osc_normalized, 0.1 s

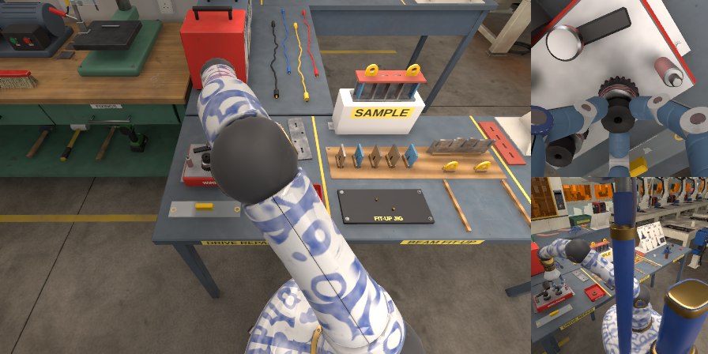R 482 341 957, 2 0 -100, -85 -53 -1, 20, tips 0 -19 146, 15 9 146, -16 9 146. Base. Camera 13 163 1522, 58 10 -81, 17 -99 0

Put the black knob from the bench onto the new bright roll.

[0.003, 0.001, 0.012, 0.000, 0.001, 0.007, 0.92, 0.000, -0.053, 0.031, 0.050, 0.037, 0.041, -0.048, 0.040, 0.035, 0.000, 0.000, 0.000]
